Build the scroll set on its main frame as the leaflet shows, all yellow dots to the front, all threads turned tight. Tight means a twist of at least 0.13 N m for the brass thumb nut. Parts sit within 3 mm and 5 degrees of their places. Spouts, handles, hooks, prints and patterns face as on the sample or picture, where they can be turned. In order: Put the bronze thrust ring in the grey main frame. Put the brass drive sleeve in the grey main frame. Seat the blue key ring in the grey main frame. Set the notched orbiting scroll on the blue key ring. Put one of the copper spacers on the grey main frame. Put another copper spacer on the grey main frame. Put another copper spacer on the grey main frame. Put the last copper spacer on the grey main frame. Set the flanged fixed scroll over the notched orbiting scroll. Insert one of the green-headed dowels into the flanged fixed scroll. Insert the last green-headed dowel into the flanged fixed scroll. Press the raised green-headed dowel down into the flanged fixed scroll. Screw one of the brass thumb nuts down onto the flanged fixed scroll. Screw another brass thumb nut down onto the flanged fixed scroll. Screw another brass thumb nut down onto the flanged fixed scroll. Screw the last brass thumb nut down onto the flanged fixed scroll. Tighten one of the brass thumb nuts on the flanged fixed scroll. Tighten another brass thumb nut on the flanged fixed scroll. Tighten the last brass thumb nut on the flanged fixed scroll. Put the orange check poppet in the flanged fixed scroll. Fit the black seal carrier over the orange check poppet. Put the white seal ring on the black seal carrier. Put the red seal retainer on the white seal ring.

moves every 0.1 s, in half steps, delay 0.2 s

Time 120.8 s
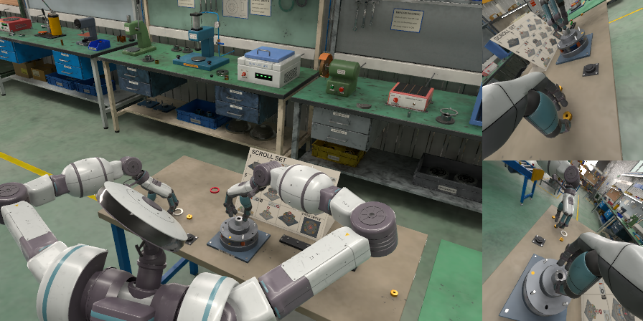C530 R498740566499600501422499562037t521529654i534587655m509587654e590675463 L416764601500600500400500494031t521468653i534417654m509416655e302703533

hold
R500500500
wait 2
R504492500500502500500t500505500i500496500m500497500
R514484497500506500500t500506500i500494500m500495500
R538482488500514500500t500506500i500494500m500495500
R563486478500522500500t500505500i500494500m500495500
R587494469500530500500t500504500m500495500e533514419
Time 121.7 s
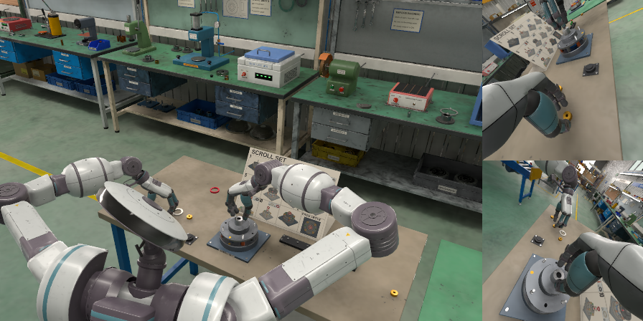C530 R500738565499600500423499564029t522534654i534582655m509583654e590674462 L416764601500600500400500494031t521468653i534417654m509416655e302703533

R601502466500536500500t500508498i499495499m500496499
R609508464500540500500t500501500i500499500m500499500
R609508464500540500500m500499500
R607512463498538499500
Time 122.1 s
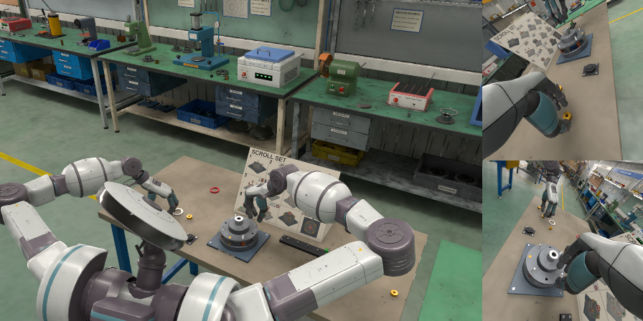C530 R518737559498600501440498580016t522541653i534577654m509578654e596676447 L416764601500600500400500494031t521468653i534417654m509416655e302703533

R608514465499538497500t500499500e521538416
R608520465499538497500
R608526465499538497500
R606530464498538499500
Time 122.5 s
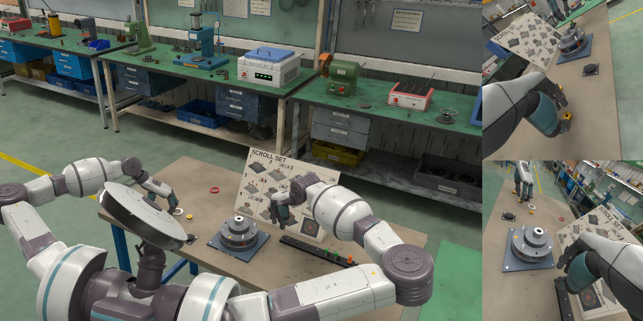C530 R540740552499600501463498593018t522539653i534577655m509577654e602682428 L416764601500600500400500494031t521468653i534417654m509416655e302703533

R605534466498538499500
R605536466499538497500
R605534466499538497500
R592534469499534497500
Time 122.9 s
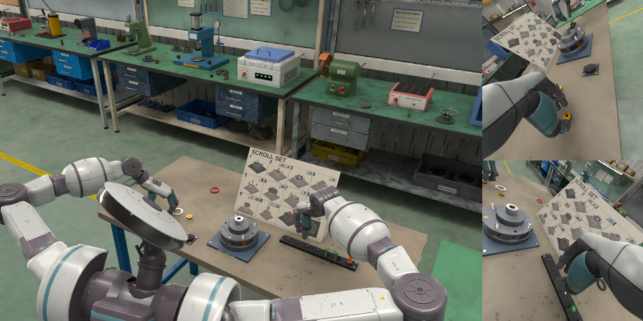C530 R562746545498600501489499599018t522539653i534577655m509577654e604691413 L416764601500600500400500494031t521468653i534417654m509416655e302703533

R577534474499528497500
R549528485499518497500
R526520492
hold
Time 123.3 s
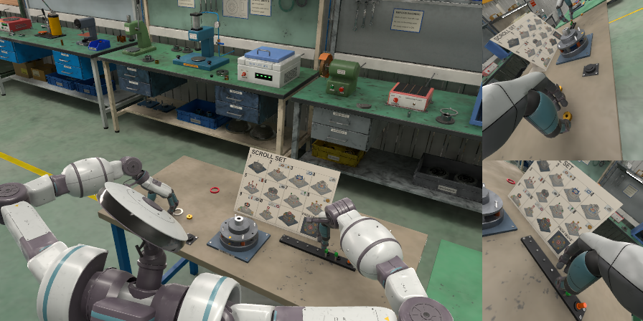C530 R580753540499600501512499599018t522539653i534577655m509577654e605699402 L416764601500600500400500494031t521468653i534417654m509416655e302703533

hold
R500500500500500500500
hold
hold
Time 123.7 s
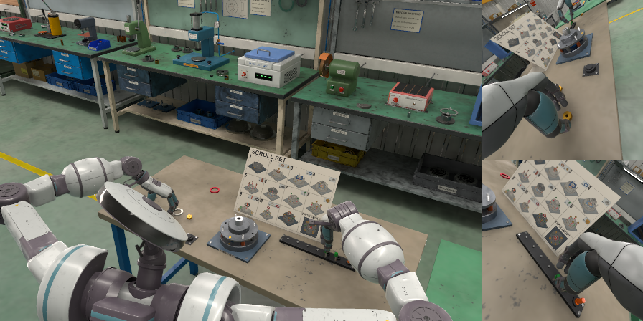C530 R581755539500600501513499599018t522539653i534577655m509577654e605701401 L416764601500600500400500494031t521468653i534417654m509416655e302703533

hold
R499506502
R499512502
R498520499
R498522499
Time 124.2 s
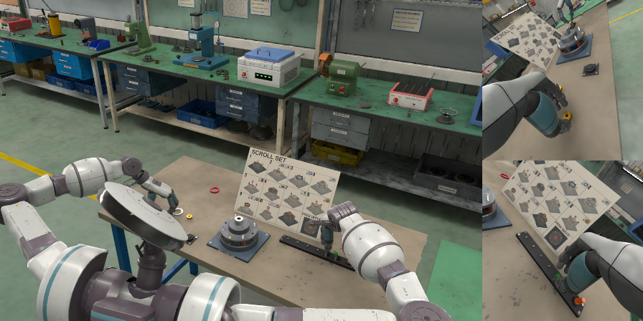C530 R581756539499600501513499599018t522539653i534577655m509577654e605701401 L416764601500600500400500494031t521468653i534417654m509416655e302703533

R500520500
R500514500
R500508500
hold
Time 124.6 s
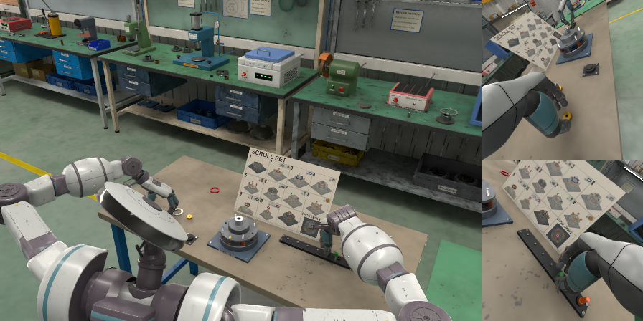C530 R581759539499600501513499599018t522539653i534577655m509577654e605702401 L416764601500600500400500494031t521468653i534417654m509416655e302703533

hold
Rt500502500i500497500m500499500
Rt500505500i500494500m500495500
Rt500505500i500494500
Rt500505500i500494500m500495500
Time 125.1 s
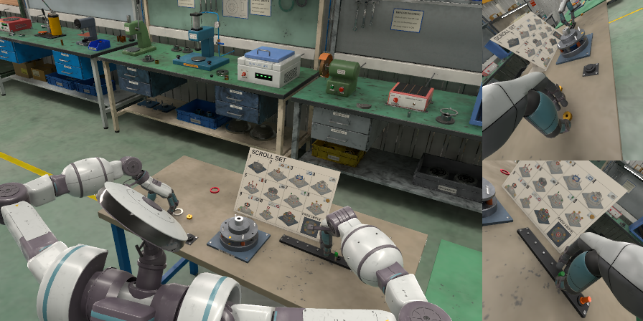C530 R581760539499600501513499599016t522540653i534576655m509577654e605702401 L416764601500600500400500494031t521468653i534417654m509416655e302703533

Rt500505500i500494500m500495500
Rt500505500i500493500m500495500
Rt499500500m500498500
Rt500503499i499498499m500499499
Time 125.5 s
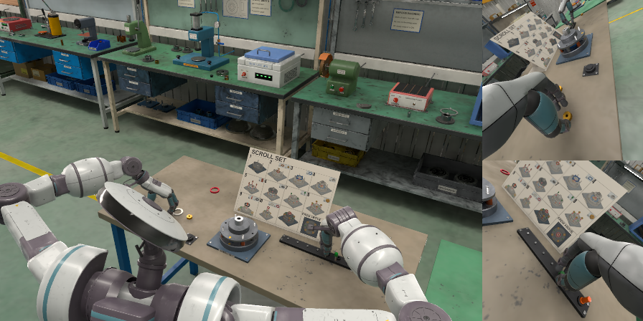C530 R581760539499600501513499599004t522545654i534569655m509570655e605702401 L416764601500600500400500494031t521468653i534417654m509416655e302703533

Rt500507497i498498498m500498498
Rt501510497m500497498
Rt501507498i499497499
R500496500
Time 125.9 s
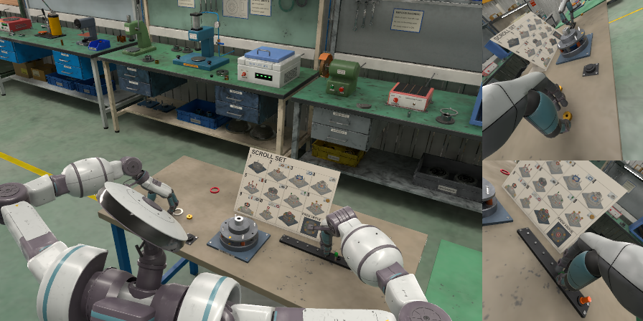C530 R581760539499600501513499599002t521547653i533567655m509570654e605702401 L416764601500600500400500494031t521468653i534417654m509416655e302703533

R498492499t501505499
R489482503501504498500
R477476507501506498500e501492514
R451470515498512499500e503480530
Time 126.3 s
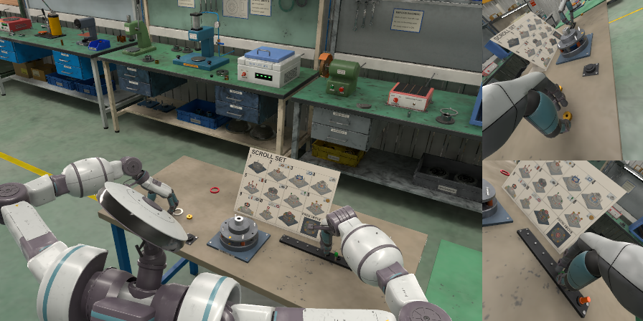C530 R580759539500600501514499599002t522546653i534567655m509570654e605701401 L416764601500600500400500494031t521468653i534417654m509416655e302703533

R429468520498516499500e502462543
R412464526500520500500e498446560
R404464526500522500500t501507498m499496499e495440570
R401466528500522500500t501508497i499496498e489432583
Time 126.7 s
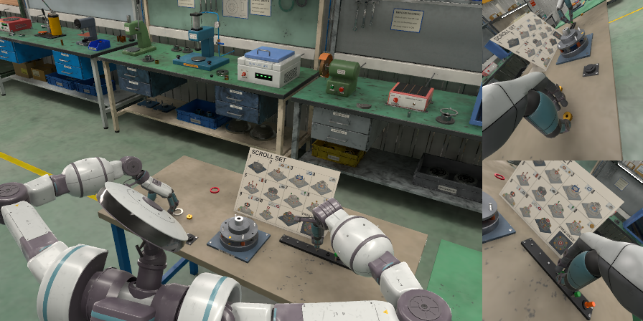C530 R568752543500600501524499597002t522546653i534567655m509570654e605695409 L416764601500600500400500494031t521468653i534417654m509416655e302703533

R401470528500522500500e483432593
R400474530500524500500m500496498
R398480529500524500500
R398484529500524500500
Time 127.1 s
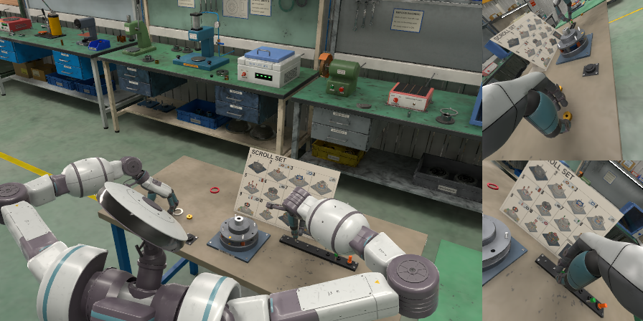C530 R550747547500600501538499593001t522547653i534567654m509570655e603685422 L416764601500600500400500494031t521468653i534417654m509416655e302703533

R396490528499524502500e454436613
R396492528500524500500e445440616
R401496528500524500500e438446617
R412500526500520500500
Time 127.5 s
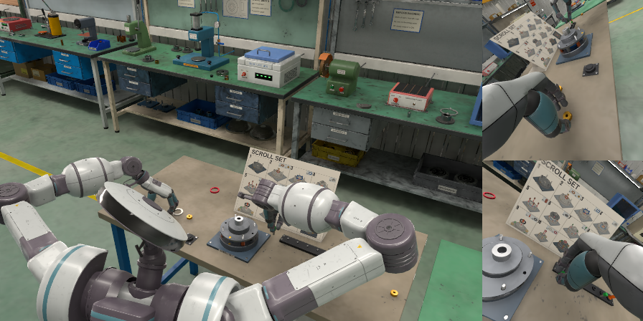C530 R529744553499600501553500585001t522547653i534566654m509570654e595670443 L416764601500600500400500494031t521468653i534417654m509416655e302703533

R431506521500516500500
R458508512500510500500
R481508505
R494506501
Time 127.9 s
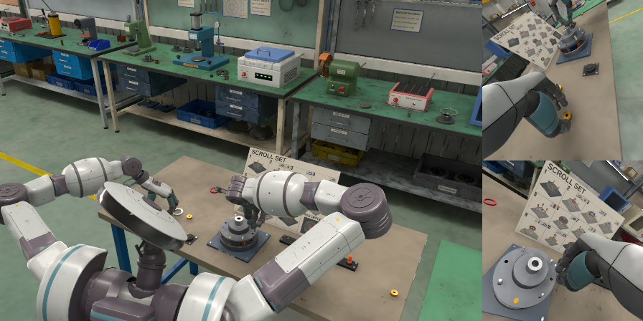C530 R512744557500600501564500577001t522547653i534566654m509570654e583660464 L416764601500600500400500494031t521468653i534417654m509416655e302703533

R500504500499500502500t500505499i500498500
hold
hold
hold
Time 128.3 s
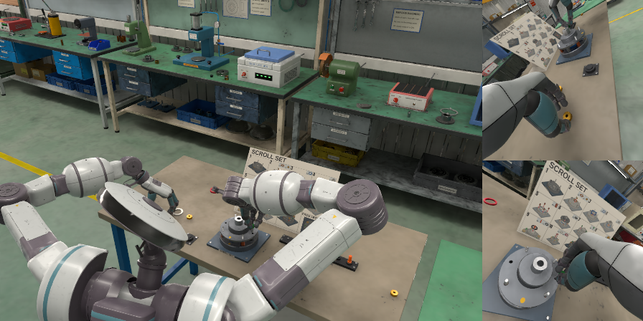C530 R511745558499600500565501576001t522547653i534567655m509569654e581660467 L416764601500600500400500494031t521468653i534417654m509416655e302703533

R500500500499500497500t500509498i499496499m500495498
R502500501t500512496i498495498m500494497
R501502503498500496500m499493497
R501506506496500495500t500513496i499494498m499492497
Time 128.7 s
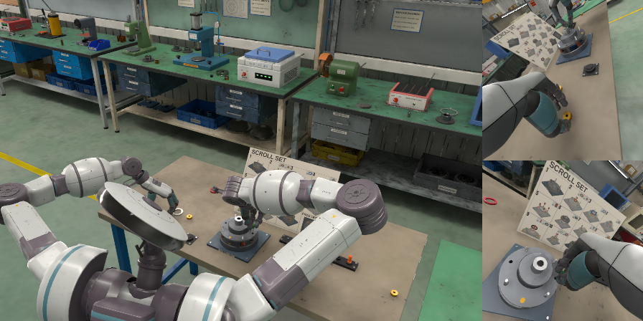C530 R511745558500600500565500576000t522547653i534566655m509570654e581659467 L416764601500600500400500494031t521468653i534417654m509416655e302703533

R500510504494500494500
R501512503i499494498
R502514501
R503516499t500512496m500491496
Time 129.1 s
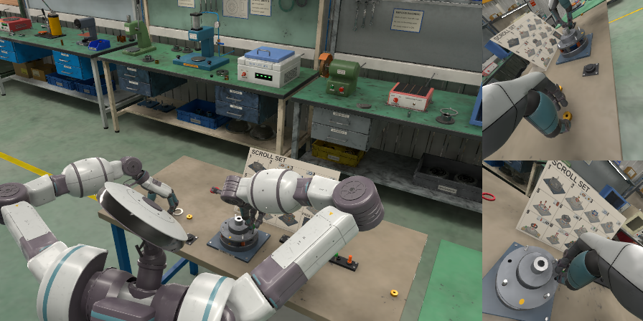C530 R511747558503600497565500576000t522548653i534565655m509570655e579659470 L416764601500600500400500494031t521468653i534417654m509416655e302703533

R501520498m500490495
R500524500t501514495
R499524502t501515495i498495498m499489495
R502522501e501514510
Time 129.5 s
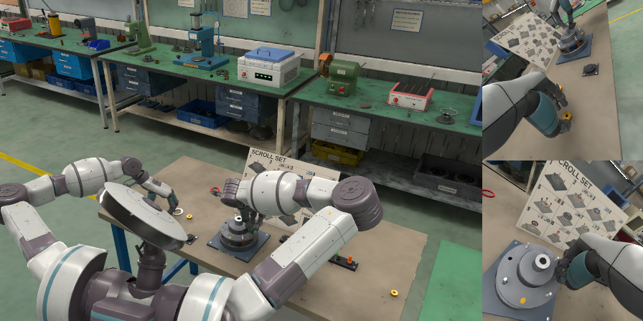C530 R511750558503600497565500576000t522548653i534564654m509570655e579659471 L416764601500600500400500494031t521468653i534417654m509416655e302703533

R502518501m499490495e502514508
R503516502
hold
hold
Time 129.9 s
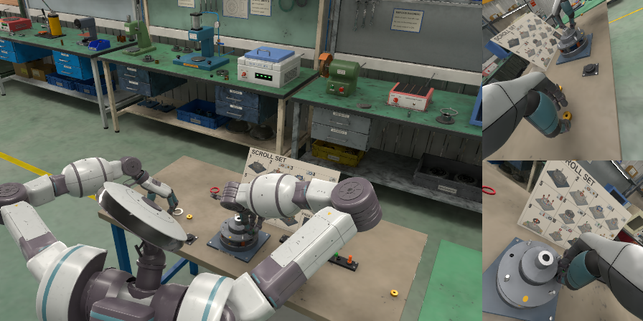C530 R511753558503600497565500576000t522548653i533564654m509568654e579661473 L416764601500600500400500494031t521468653i534417654m509416655e302703533

R502506501t500512496i499497499m500493497
R500502500t500504499i500499500m500498499
R500500500t500499500i500501500m499500500
Rm500501500
Rt500499500i500501500
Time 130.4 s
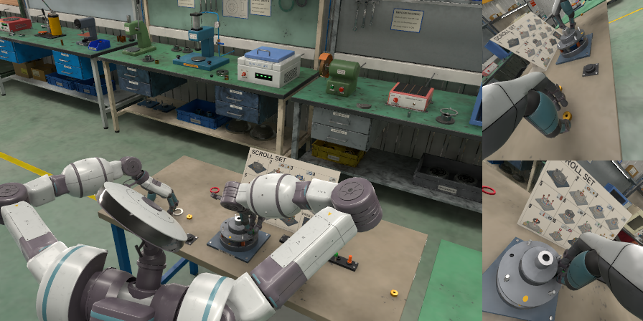C530 R511753558503600497565500576000t522548653i534564655m509569655e579661472 L416764601500600500400500494031t521468653i534417654m509416655e302703533

R500500500t500499500i500501500m501501500
R500492500t500497500i500503500m500503500
R500482500t500493500i501513501m500507499
R501468503502500501500t500491500i501515501m500509499
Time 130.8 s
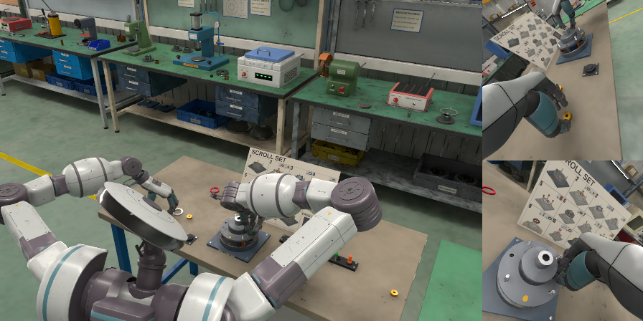C530 R511753558503600497565500576003t522546653i534566655m509571655e579661472 L416764601500600500400500494031t521468653i534417654m509416655e302703533

R503464502t500495500i499509500m500505500
R511470509503500502500t499499500i499501499m500501500
R518484516504500505500m500498500
R520504517504500505500
